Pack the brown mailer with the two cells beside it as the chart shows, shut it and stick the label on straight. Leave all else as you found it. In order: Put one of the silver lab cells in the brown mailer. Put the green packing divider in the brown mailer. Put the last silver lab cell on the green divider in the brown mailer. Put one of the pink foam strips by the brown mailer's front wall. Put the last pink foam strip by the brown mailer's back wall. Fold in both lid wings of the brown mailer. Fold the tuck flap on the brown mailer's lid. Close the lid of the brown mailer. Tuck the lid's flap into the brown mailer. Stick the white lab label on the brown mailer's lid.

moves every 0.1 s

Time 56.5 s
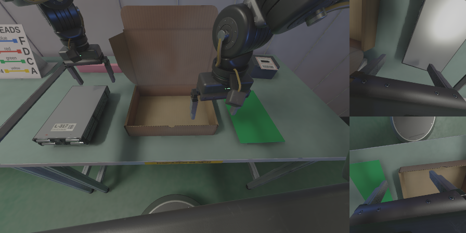C551 R524571311500600500401500487110e586491316 L421576356500600500401500487110e394503301

hold
R500499500 L500499500
R500495500e500496500 L500495500e500496500
R500491500e500491500 L500490500e500490500
R500486500e500485500 L500486500e499485500
R500482499e500481500 L500482499e499482500
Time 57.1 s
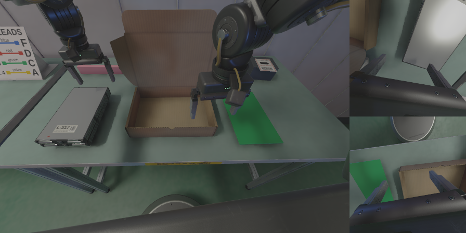C551 R524571311500600500401500487110e586491316 L421576356500600500401500487110e394503301

R500477499e500478500 L500478499e500479500
R500474500e501476499 L500474500e501476499
R500471500e501475498 L500471500e502474499
R500474500e501476499 L500474500e501476499
R500477500e500477500 L500477500e500477500
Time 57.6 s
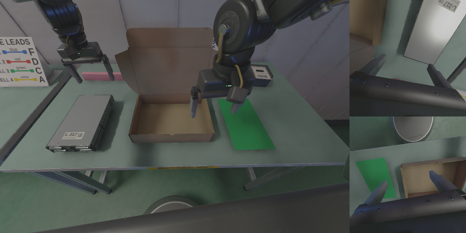C551 R524569311500600500401500487110e587490315 L421574356500600500401500487110e395502301

R500477500e500477500 L500477500e500477500
R500478500e500477500 L500478500e500477500
R500478500e500477500 L500477500e500477500
R500477500e500477500 L500477500e500477500
R500476500e500477500 L500476500e500477500
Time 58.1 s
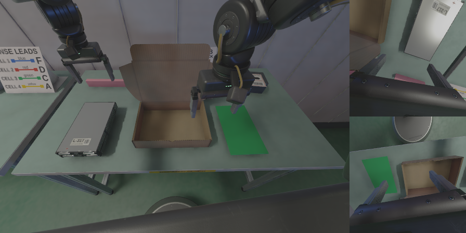C551 R524570311500600500401500487110e587490315 L421574356500600500401500487110e395502301

R500477500e500478500 L500478500e500478500
R500479500e500479500 L500479500e500479500
R500480499e500479500 L500480500e500479500
R500478499e500478500 L500478500e500478500
R500478500e500478500 L500477499e500478500
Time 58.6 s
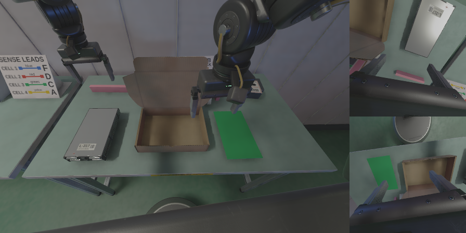C551 R524570311500600500401500487110e587490315 L421574356500600500401500487110e395502301

R500479500e500479501 L500479499e499479500
R500479500e500479501 L500479500e499479500
R500478500e500478500 L500478500e500478500
R500478500e500478499 L500477500e500478500
R500478500e500478499 L500478500e500478500
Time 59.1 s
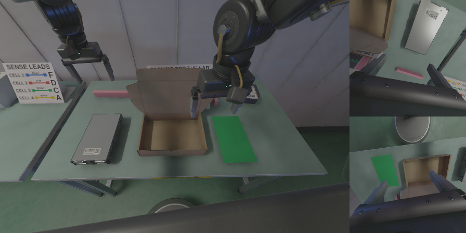C551 R524570311500600500401500487110e587490315 L421574356500600500401500487110e395502301

R500479499e500479500 L500479500e500479500
R500478500e500479500 L500479500e500478500
R500479500e500479501 L500479500e500479500
R500479500e500479501 L500479500e500479500
R500479500e500479500 L500479500e499479500
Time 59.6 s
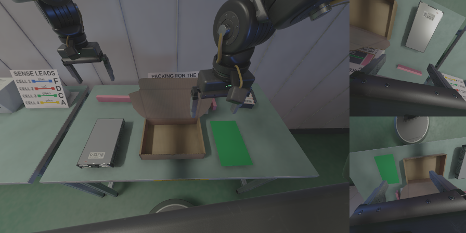C551 R524570311500600500401500487110e587490315 L421574356500600500401500487110e395502301

R500479500e500479500 L500479499e499479500
R500482499e500480502 L500482499e499481501
R500487499e499483503 L500486500e498484501
R500492500e499489502 L500492500e499489501
L500496500
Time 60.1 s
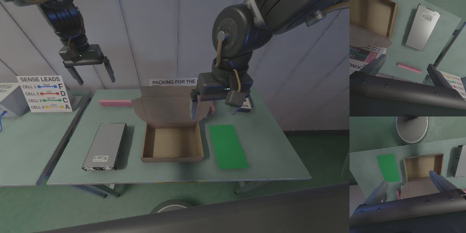C551 R524572311500600500401500487110e586491316 L421576356500600500401500487110e394503302

L500499500
hold
hold
B501500500
B507500500
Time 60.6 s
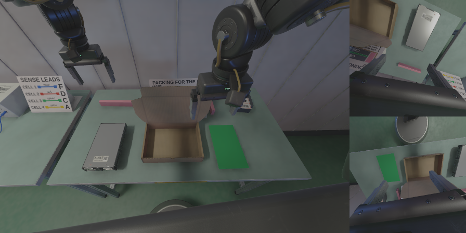C551 R524572311500600500401500487110e586491316 L421576356500600500401500487110e394503302

B514500500
R500500503 B516500500
B509500501
B503500507
B500500518
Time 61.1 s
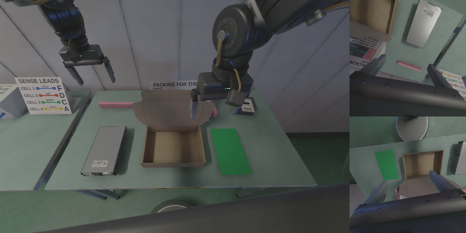C551 R525572311500600499401500487110e587491313 L421577356500600499401500487110e395503300

B499500531
L497498496 B499500544
R496500502 B500500554
B501500562
B500500569
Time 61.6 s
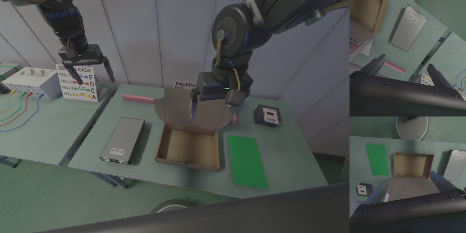C551 R524572311500600500401500487110e589491313 L421576356500600500401500487110e396503303

L499499498 B500500573
B500500576
B500500575
B500500573
B500500568
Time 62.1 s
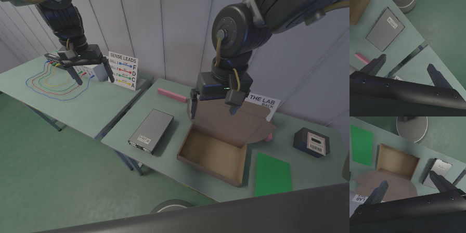C551 R524571311500600500401500487110e589491314 L421576356500600500401500487110e396503304

B500500560
B500500550
L502499499 B500500540
B500500529
R502500500 B500500516
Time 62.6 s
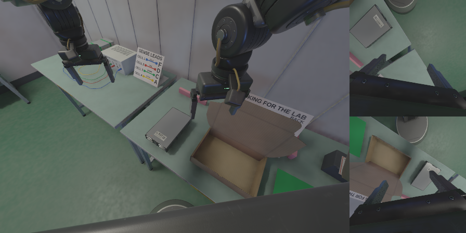C551 R524571312500600500401500487110e587491316 L421576356500600500401500487110e395503302

L503500502
hold
R502500500
L500499499
hold
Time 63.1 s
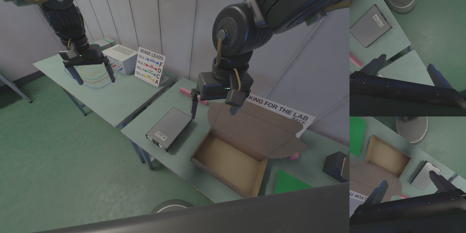C551 R524571311500600500401500487110e586491316 L421576356500600500401500487110e394503301

hold
hold
hold
hold
hold
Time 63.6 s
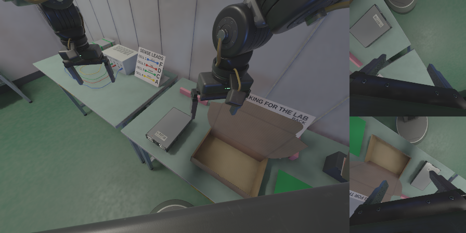C551 R524571311500600500401500487110e586491316 L421576356500600500401500487110e394503301

hold
R499500500500523500460e500490492 L507508495500505501460e501499500
R500500500500546500460 L515516490500510501460e503497500
R500499499500557500460 L523524485499515502460e507495500
R501501501500555500460 L527526482499518502460e509497503
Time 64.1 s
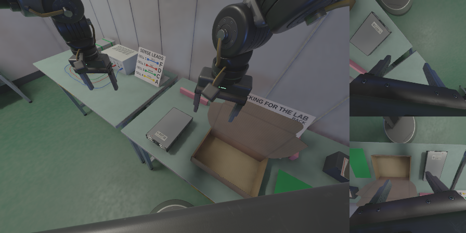C551 R524571311500600500411500545083e586488314 L428583352497600499400497502079e396502301

R500508509500540500460 L529529481499519503460
R498517519499525501460 L528530480499519503460
R496524529499518502470 L527531481499519503500
R495529535499518502500 L526531481500519502500
R496530537499518502500e496524517 L527530480500519502500
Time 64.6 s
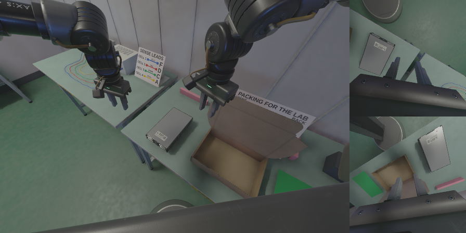C551 R523582323498600498439500579032e585496320 L441599342492600500407492535033e401506306

R496530537499518502500 L527529480500519503500
R496530537499519502500 L527529479500519503500e523510512
R495530538500519502500 L527530479501519503500e524513513
R495530539500519502500 L528530480501519502500e524518514
R495530538500519502500 L528529481501519502500e526521514
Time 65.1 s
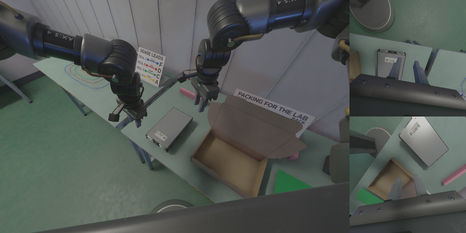C551 R521597343494600497469501595032e582509328 L455614332488599505424487564032e412513313

R495530538500519502500 L527530482501519502500e529522513
R495530538501519502500 L525530484501519502500e531520511
R495530538501519503500 L519528488501516502500
R495531538501519503500 L513523492501516502500
R495531538501519503500 L506514496498529503500
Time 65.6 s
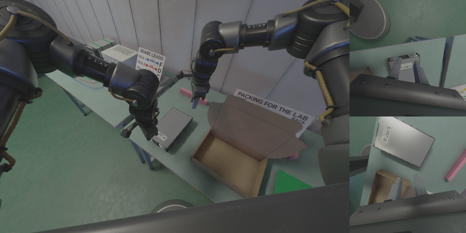C551 R518613362490599499502501600032e577523334 L465627326486598510449484585032e425523318

R494531538501519502500 L501505499494545505500
R494531537501519502500 L499500500492555506500e505492498
R494531537502519502500 L499499500492557506500
R495532536502519502500 L500500499492558506500
R496534536502519503500 L501503499492554505500e505494498
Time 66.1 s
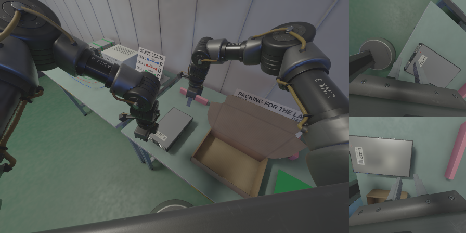C551 R516629380487599504535500594032e569537338 L465628326486598510541496591032e428521318

R496536535502519503500 L500516500495536503500
R496536531502519502500 L500532500
R496532523502516501500 L500542500
R497526515502512501500 L499540500
R498515507 L499526500e500526505
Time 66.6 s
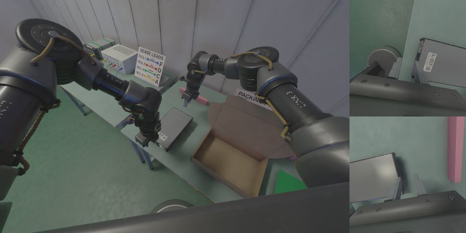C551 R515645392487599510559500581032e559552338 L465644325486599510559500580032e431531320

R499506501501502501500 Le499513502
hold
hold
R500499500500500500500
L500500500
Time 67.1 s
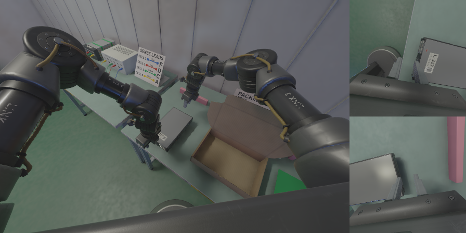C551 R515645392486598510560500580032e558553339 L465645326486599510559500580032e430535321

R499502500 L500503500
R498515500 L500515501e498522502
R498528500 L500528502e496536503
R498531499 L500531502
R498523500 L500524503
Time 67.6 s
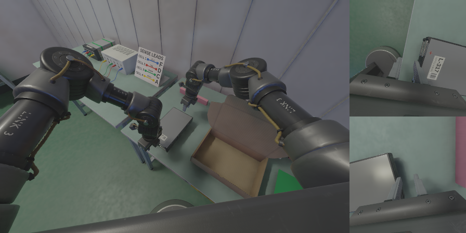C551 R514655392486599510559500580032e555559338 L465655326486599510559500581032e429545321

R499514499e497508498 L502514501e498520500
R499506497e499506499 L503505501e496516500
R496500494500500501500 L504501505501500500500e497508500
R494500491498500501500 L506500509502500499500e501502500
R493501490 L507500510502500499500
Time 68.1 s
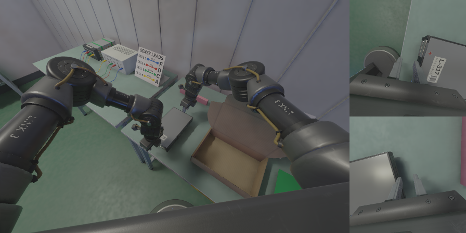C551 R513657391486598510560500580029e555562338 L466658328486599511559500580029e429551322

R490500488497499502500 L509499511503500498500
R490499488 L509498511
R489496488 L508495510
R488489489 L508488510
R487483487 L507481508
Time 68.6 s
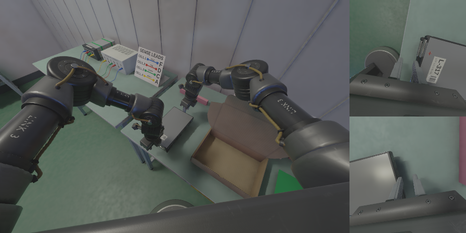C551 R514655390487599511561500580027e557561337 L467656328486599510560501580027e429550321

R486481480496500503500 L503478503504501497500
R485484469496502503500 L498480496504504497500
R487485457496507503500 L492482492504508497500
R491486449496511503500 L488482490504512497500
R495488443496514504500 L488485491504515497500
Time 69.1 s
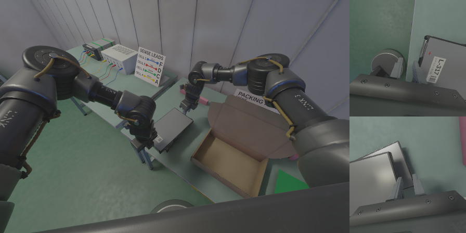C551 R514649377489599513571499571027e567556338 L459649322487599511570501572027e422544321

R497492442497515504500 L491489492504517497500
R498495442497515504500 L494493494504517496500
R497497444496515504500 L496495495503517496500
R496497445496516504500 L498496497503517496500
R496497445497516504500e508503498 L500496498503517496500e487495497
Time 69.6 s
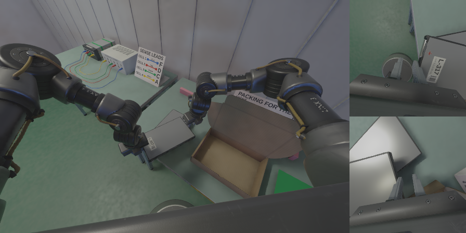C551 R519648353492598516588499547027e580557336 L451648316491599514588501548027e411542319

R495497445497516504500 L502496498504517496500
R494497445497516504500e496496502 L505495498504518496500
R493497445497516505500e487491503 L507495498503518495500
R492497448498516505500e478483505 L508495499503517495500
R490496457498514505500e479487505 L510496499503514495500
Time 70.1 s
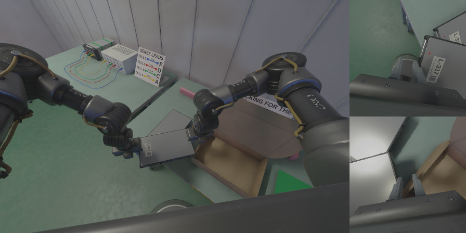C551 R523648330496598519598500520026e577554337 L447648314496599516598501521026e404541317

R489496467498510504500 L512496500503511495500
R488497480497505504500
R488497490
L516496502502501495500
R487496496498500505500
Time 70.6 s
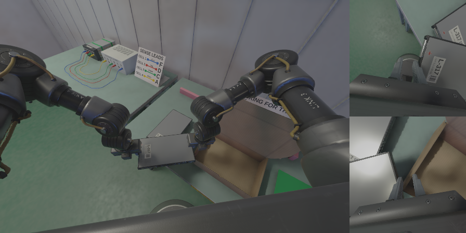C551 R524648324498598518599499513026e572553338 L447648313497599515599501514027e403541317

hold
hold
B500500497
B500500490
B500500478
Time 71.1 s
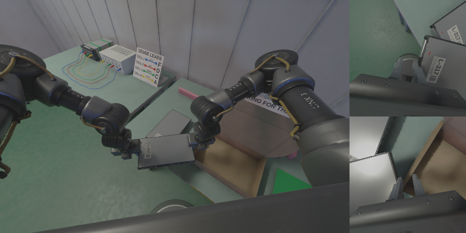C551 R524648324499598518599499513026e572553339 L447648313497599516599501514026e403541316

B500500466
R488497497 B500500456
L517495502 B500500447
B500500439
R487496496 B500500432
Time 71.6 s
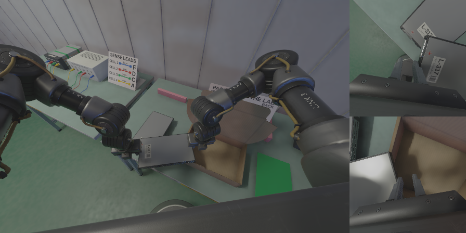C551 R524648324498598518599499513026e569553340 L447648313497599516599501514026e401541314

B500500427
B500500424
B500500422
B500500423
R486496496499500505500 B500500423
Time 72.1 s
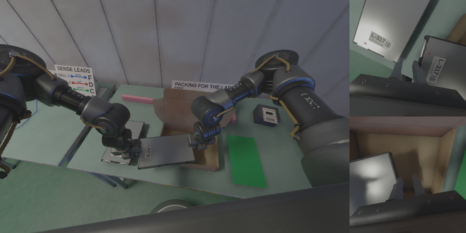C551 R524648324498598518599499513026e569553340 L447648313497599516599501514026e400541314

B500500428
B500500433
R486496497 B500500441
B500500449
B500500459
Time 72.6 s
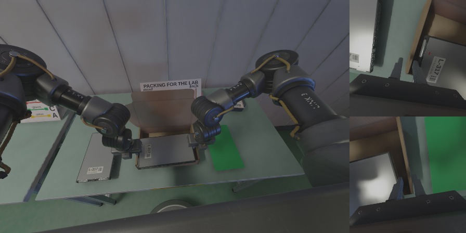C551 R524648324498598518599500513026e570553339 L447648313497599516599501514027e401541315

B500500469
L513496501 B500500480
R484496497 B500500491
hold
L513496501
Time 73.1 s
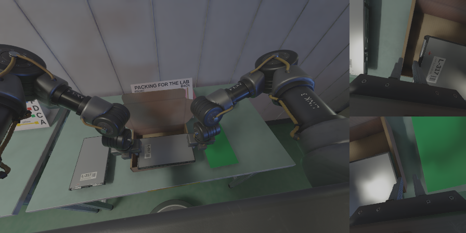C551 R524648324498598518599499513026e572553338 L447648313497599516599501514026e403541317

hold
hold
hold
R478497514499499505500 L507497517
R471498530 L499498532502499494500
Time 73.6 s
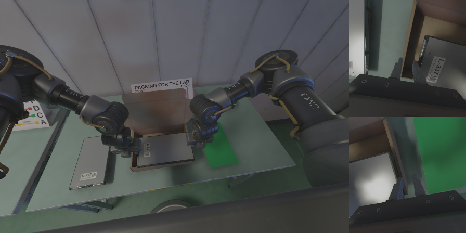C551 R522648328498598518599499513027e572553338 L444648317496599516599501514027e401542317

R468500534499499505500 L497500536
R472505526 L501504529
R479515513 L507515517e488522497
R485525502 L513525507e491534497
R487532496 L515531501e497537497
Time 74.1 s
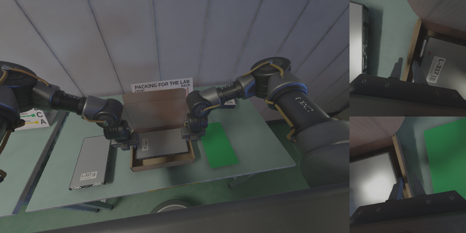C551 R518657338498598517599499514027e571558338 L440657326497599516599500515027e394549314

R486532497 L515530501e501531498
R485524497499499505500 L514524501
R486514497 L514514502
R486506497 L515506502
R487504496 L514503501
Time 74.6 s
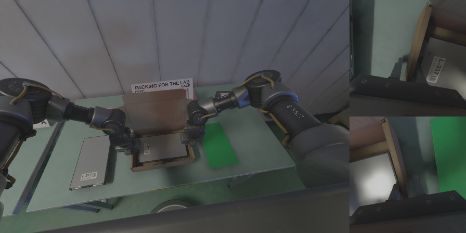C551 R517668338498598518599500514027e571568336 L440668326497599517599500515027e395560313

R491502497499500504500 L511500500502500496500
R495501497499500502500 L506500500501500498500e495507497
R499501498499499501500 L502500499500501499500e493508496
R503501498499499500500 L499499499500501499500e491507495
R503497498 L499496499
